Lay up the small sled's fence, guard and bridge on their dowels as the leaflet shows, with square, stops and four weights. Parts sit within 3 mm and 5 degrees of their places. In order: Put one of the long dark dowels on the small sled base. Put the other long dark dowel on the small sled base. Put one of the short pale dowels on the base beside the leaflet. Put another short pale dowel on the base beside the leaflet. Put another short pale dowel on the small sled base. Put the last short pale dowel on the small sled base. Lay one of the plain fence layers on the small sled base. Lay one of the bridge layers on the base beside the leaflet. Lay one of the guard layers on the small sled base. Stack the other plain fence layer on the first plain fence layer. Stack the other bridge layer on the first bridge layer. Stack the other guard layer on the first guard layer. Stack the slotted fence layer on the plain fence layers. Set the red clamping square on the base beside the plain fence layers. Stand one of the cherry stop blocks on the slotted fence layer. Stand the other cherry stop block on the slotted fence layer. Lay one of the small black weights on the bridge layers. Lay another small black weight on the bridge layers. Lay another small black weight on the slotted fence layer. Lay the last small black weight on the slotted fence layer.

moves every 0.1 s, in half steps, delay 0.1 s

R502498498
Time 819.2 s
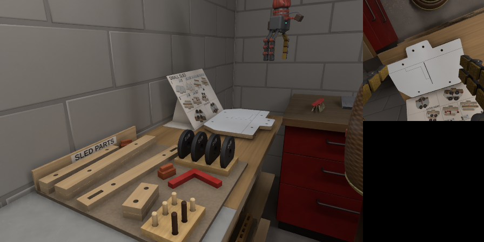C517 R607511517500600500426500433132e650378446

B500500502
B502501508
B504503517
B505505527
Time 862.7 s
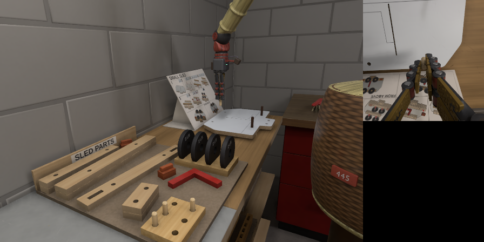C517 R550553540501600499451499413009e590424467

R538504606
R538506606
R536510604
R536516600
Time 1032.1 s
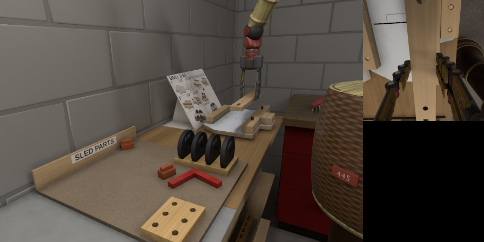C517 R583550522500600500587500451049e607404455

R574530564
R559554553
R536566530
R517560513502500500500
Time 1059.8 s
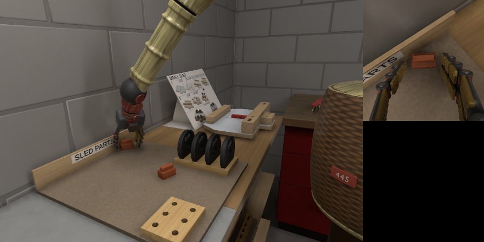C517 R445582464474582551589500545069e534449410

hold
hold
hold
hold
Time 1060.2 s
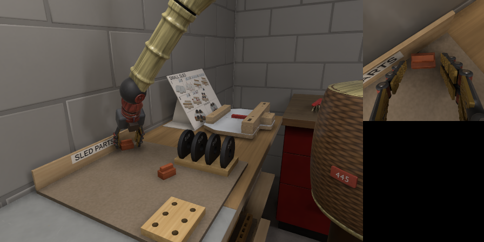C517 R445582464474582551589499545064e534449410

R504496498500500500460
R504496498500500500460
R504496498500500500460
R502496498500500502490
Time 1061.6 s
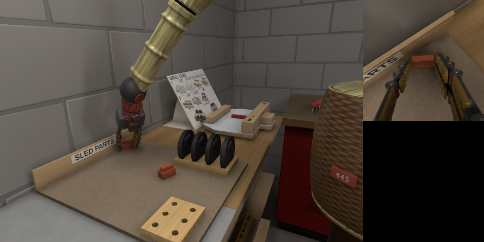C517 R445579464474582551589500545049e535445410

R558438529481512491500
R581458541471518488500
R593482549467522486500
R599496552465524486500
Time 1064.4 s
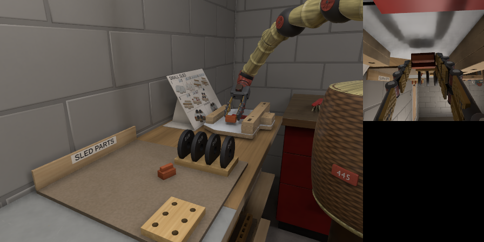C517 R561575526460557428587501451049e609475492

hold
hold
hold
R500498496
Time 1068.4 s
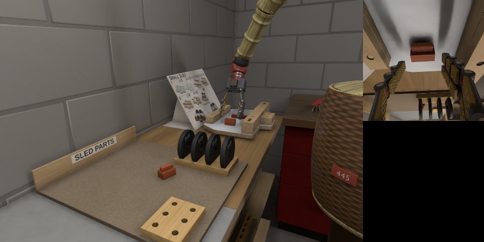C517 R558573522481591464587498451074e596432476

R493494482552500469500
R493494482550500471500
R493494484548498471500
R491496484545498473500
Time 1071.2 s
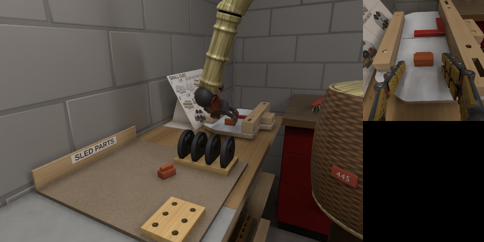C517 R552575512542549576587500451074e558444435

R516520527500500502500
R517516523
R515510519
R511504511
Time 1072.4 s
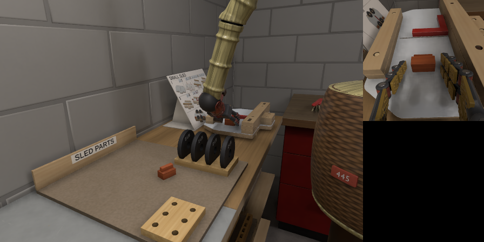C517 R555578517542550576587500451062e560448440

R502496498502500500460
R502498498500500500460
R502496498500500500490
R502496498500500502490
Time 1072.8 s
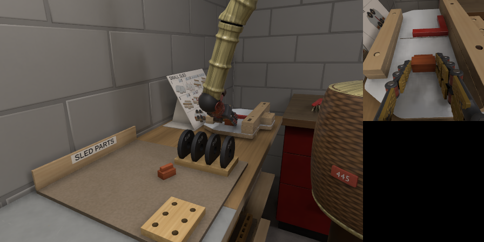C517 R555578517542549576587500451049e559448440

R504498500500500502490
Re506512494
hold
hold
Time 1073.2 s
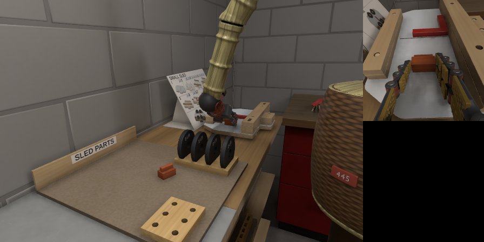C517 R555578517542549576587501451049e560448439

R502496498
hold
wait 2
R504474500
R506448502498502500500
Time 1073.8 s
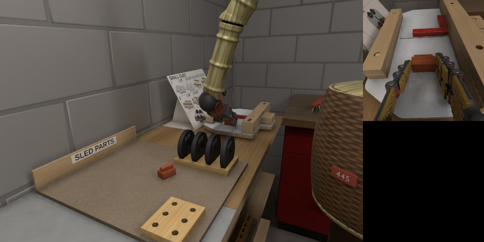C517 R555577517542549576587501452049e560447439

R515420509492510504500
R527412516486518509500
R544422532477528515500
R556442541471536522500
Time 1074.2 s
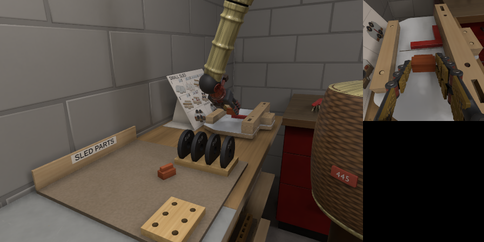C517 R560562520546559566582501442049e568430441

R563464546469542526500
R563480546470542530500
R561490545472542532500
R561490545476542533500
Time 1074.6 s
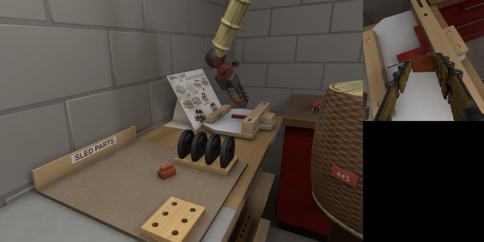C517 R572557530548579538561501421049e580421452

R563490544478540535500
R563490544480540537500
R561490547484540539500
R561490547486540539500
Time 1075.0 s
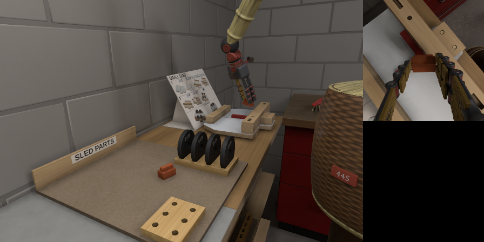C517 R584556539533594513536501407049e595418462

R561492545488540541500
R561490547492540541500
R563490546494540542500
R561488547498540542500
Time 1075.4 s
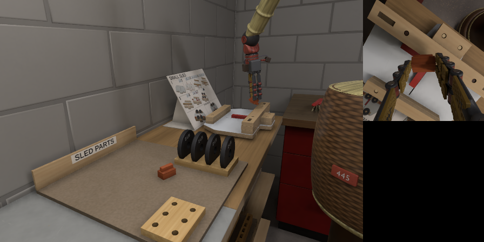C517 R596555549507600501507500400049e612418470

R561488547502542542500
R561490545504542542500
R559490547506540542500
R559492547510540539500
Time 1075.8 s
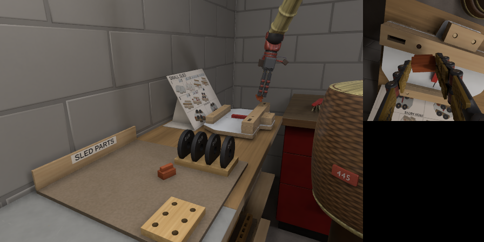C517 R608553559478597505478500402049e629420474

R559496547514540539500
R555504543516538537500
R542524530511528525500
R523540515507516514500
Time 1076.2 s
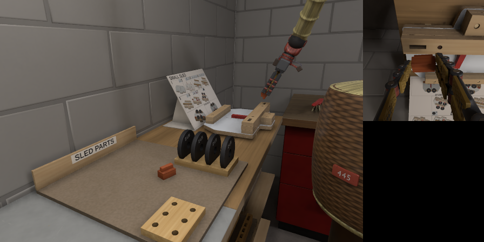C517 R619555569458588521454500411049e642425474

R506532504504508506500
R498512498
hold
hold
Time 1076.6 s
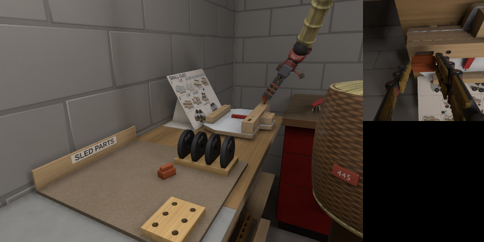C517 R620559569456587525451500413049e643428475

hold
hold
R498498498
R496498498
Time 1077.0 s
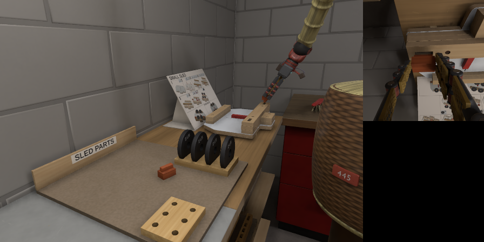C517 R620559569456587525451500413049e643428475

R494496496
hold
hold
hold
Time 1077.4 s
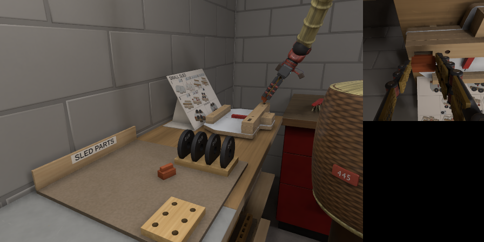C517 R620559569456587525451500413049e643428475

R498504498500498500500
R498510498
R498512498500498500500
R498508498
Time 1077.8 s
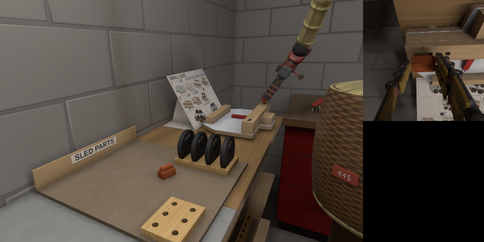C517 R619562570456587524452500412049e643430476

R498506496
R498506496
hold
hold
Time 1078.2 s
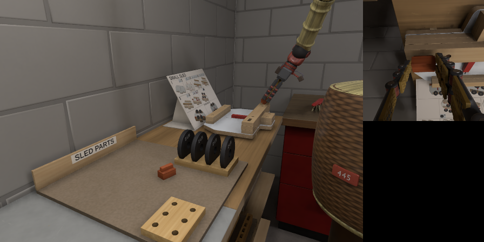C517 R619563569456587524452500412049e643431477

hold
R500496496
R500498496
R500506496
R500514498
R500512498
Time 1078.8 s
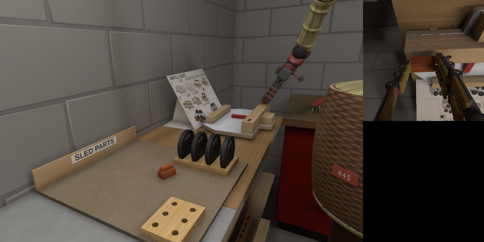C517 R619564569456587524452500412049e643432477

hold
hold
R498502496500500498515
hold
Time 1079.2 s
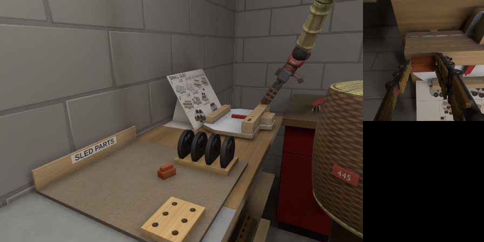C517 R619565570456586524452500412049e643433477

hold
hold
hold
hold
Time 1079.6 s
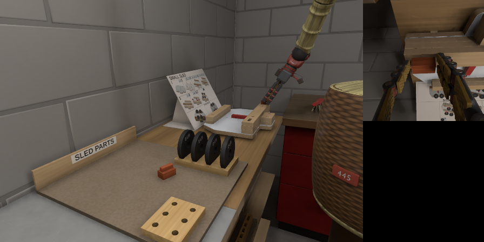C517 R619566570456587524452500412062e643433478

hold
hold
hold
hold
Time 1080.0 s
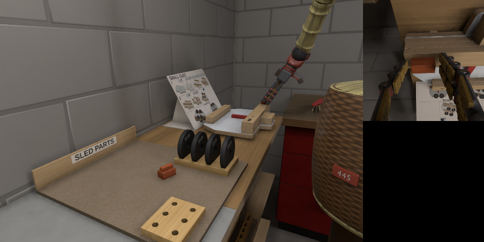C517 R619566569456587524452500412064e643433477

R498470496
R493448490500500498486
R472444466498494494500
R446464433493486488500
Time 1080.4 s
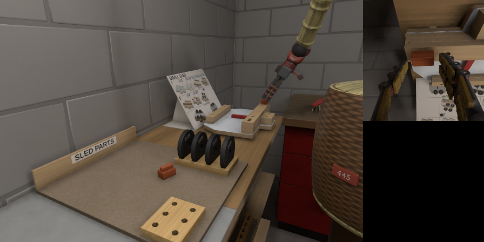C517 R618559567458588523453500412064e641426474

R427480416491482484500
R423490412491482482500
R423496410491482482500
R425494410491480482500
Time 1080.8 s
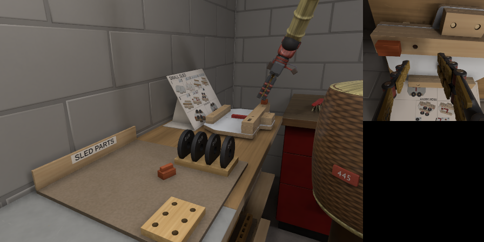C517 R603556550466593514464501407050e630416468

R425494408493480482500
R423494408493480480500
R423494408493480480500
R423494410495482480500
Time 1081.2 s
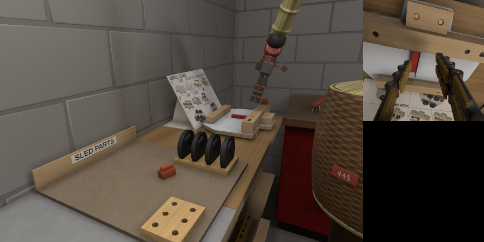C517 R587556532478597506478501402050e617409461

R425494410495482482500
R425494410495482482500
R427492410497480482500
R427494410497480482500
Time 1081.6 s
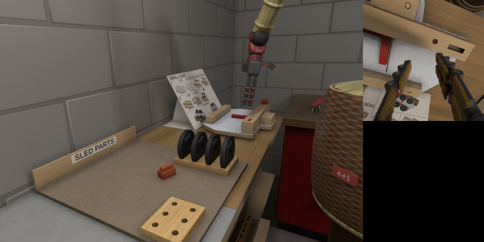C517 R572555513491600501491501400050e604404453

R427494412497482482500
R427494412497482482500
R427494412499482482500
R427494412499482482500
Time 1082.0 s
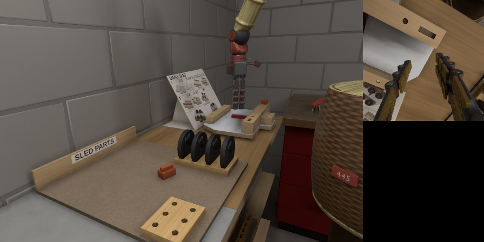C517 R556554496504600501504500400050e590402443

R429494410501482482500
R429494412501480482500
R429494412501480482500
R429492412501482482500
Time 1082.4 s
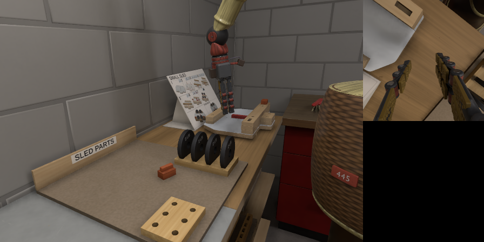C517 R541554478518598504518500402050e577403433

R429494412503482482500
R429494412503482484500
R429494412503482484500
R429492414505482484500
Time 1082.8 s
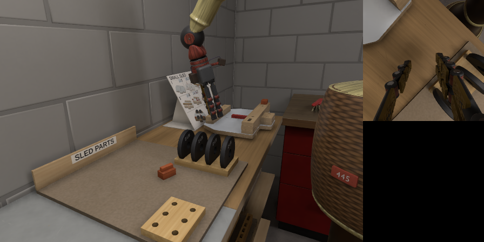C517 R525553460530595510531500405050e564406421

R431494412505482482500
R429494412505482484500
R427492414507482484500
R429494414507482484500
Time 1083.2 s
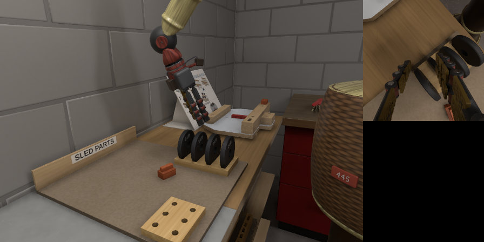C517 R508552440541589520544500410050e551413408

R431494414507482484500
R431494414509482485500
R429494414509482485500
R431500414509482485500
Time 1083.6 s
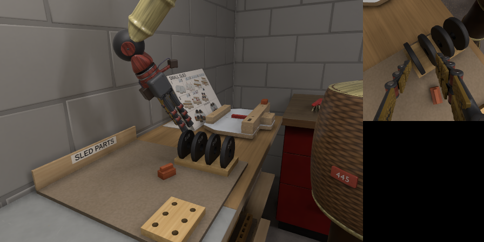C517 R495551424547583530554500416050e540423395

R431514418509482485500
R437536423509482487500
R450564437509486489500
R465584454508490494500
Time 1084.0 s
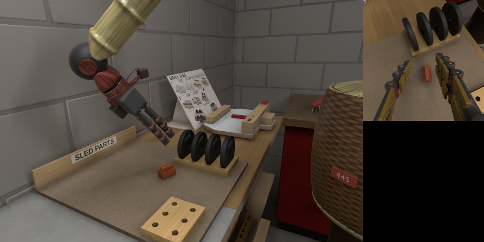C517 R481558409551576541564499423050e529441382

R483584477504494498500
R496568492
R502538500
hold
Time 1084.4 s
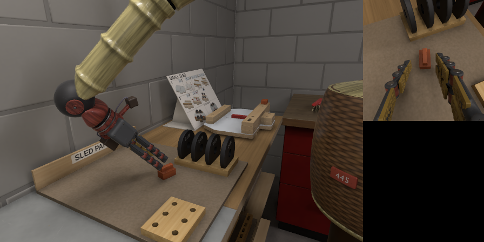C517 R478573405551574544566500425050e525455379

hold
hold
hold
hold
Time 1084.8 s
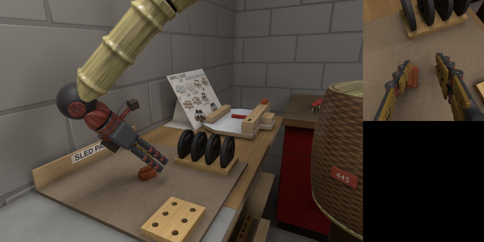C517 R478573405551574544566500425050e525455379

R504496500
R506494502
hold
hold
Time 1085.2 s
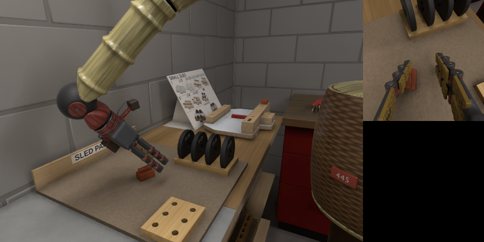C517 R478572406550574544566500425050e526454379

hold
R492484496
R476472495
R450482493500502500500
R433504490502504498500
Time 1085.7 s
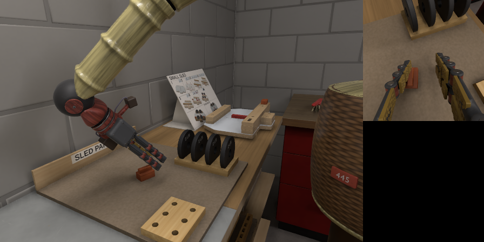C517 R475569405551574544566500425050e524457379

R437516492502504498500
R456514495
R482504497
hold
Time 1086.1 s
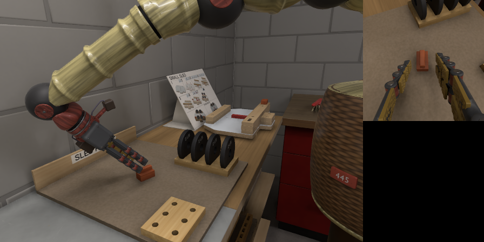C517 R462573404553573543564499423050e521475379

R508492500500500502500
hold
R504500502
R510514505500502502500
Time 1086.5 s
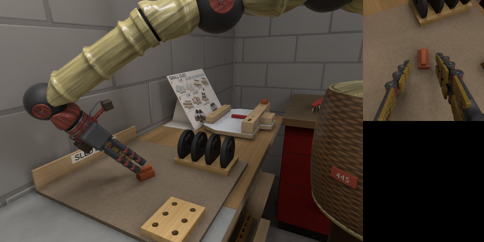C517 R462572404552574543564500423050e521475379

R519526509
R525528513
R525526515e502534506
R523522515
